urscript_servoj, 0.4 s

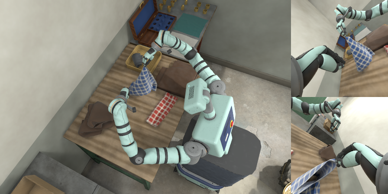R joints 110 61 -30 81 134 -97 20, 606 -119 1113, 14 31 -94, 42 84 34, 0, tips 12 43 101, 16 48 104, 4 32 100. L joints 110 61 -32 79 139 -97 14, 605 123 1113, 13 -32 -94, -35 87 -34, 0, tips 12 -38 102, 19 -43 106, 3 -41 105. Torso joints 75. Base. Camera 185 601 2148, 27 -43 -86, -89 -45 -5
servoj([1.9115, 1.0592, -0.5158, 1.4205, 2.3465, -1.6905, 0.3512]) # right
rq_move(255) # right
set_thumb([0.012, 0.043, 0.101]) # right
set_index([0.016, 0.048, 0.104]) # right
set_middle([0.004, 0.032, 0.100]) # right
servoj([1.9271, 1.0722, -0.5498, 1.3799, 2.4277, -1.6921, 0.2495]) # left
rq_move(255) # left
set_thumb([0.012, -0.038, 0.102]) # left
set_index([0.019, -0.043, 0.106]) # left
set_middle([0.003, -0.041, 0.105]) # left
set_torso([0.075])
set_base([0.000, 0.000, 0.0000])

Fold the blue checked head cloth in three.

servoj([1.9130, 1.0557, -0.5173, 1.4193, 2.3436, -1.6891, 0.3517]) # right
set_thumb([0.017, 0.066, 0.087]) # right
set_index([0.017, 0.030, 0.096]) # right
set_middle([0.005, 0.030, 0.099]) # right
servoj([1.9251, 1.0734, -0.5491, 1.3801, 2.4291, -1.6927, 0.2482]) # left
rq_move(253) # left
set_thumb([0.012, -0.039, 0.102]) # left
set_index([0.018, -0.042, 0.106]) # left
set_middle([0.003, -0.041, 0.104]) # left
